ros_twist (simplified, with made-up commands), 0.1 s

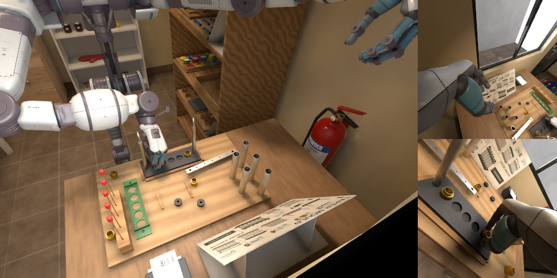R 513 45 57, 5 -31 -95, 99 13 1, 13, tips 21 35 153, 23 80 154, 9 55 79. L 808 541 596, -26 -47 -85, -96 21 18, 42, tips 22 -27 153, 30 -89 155, 6 -89 154. Base. Camera 1145 -17 807, -63 32 -71, 41 91 4

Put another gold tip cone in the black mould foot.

right_twist: {linear: {x: 0.000, y: 0.000, z: 0.000}, angular: {x: 0.00, y: 0.00, z: 0.00}}
right_gripper: {position: 0.017}
right_thumb: {thumb_x: 0.000, thumb_y: 0.000, thumb_z: 0.000}
right_index: {index_x: -0.010, index_y: 0.002, index_z: -0.002}
right_middle: {middle_x: 0.000, middle_y: 0.000, middle_z: 0.000}
left_twist: {linear: {x: 0.000, y: 0.000, z: 0.000}, angular: {x: 0.00, y: 0.00, z: 0.00}}
left_gripper: {position: 0.042}
left_thumb: {thumb_x: 0.000, thumb_y: 0.000, thumb_z: 0.000}
left_index: {index_x: 0.000, index_y: 0.000, index_z: 0.000}
left_middle: {middle_x: 0.000, middle_y: 0.000, middle_z: 0.000}
cmd_vel: {linear: {x: 0.000, y: 0.000}, angular: {z: 0.00}}
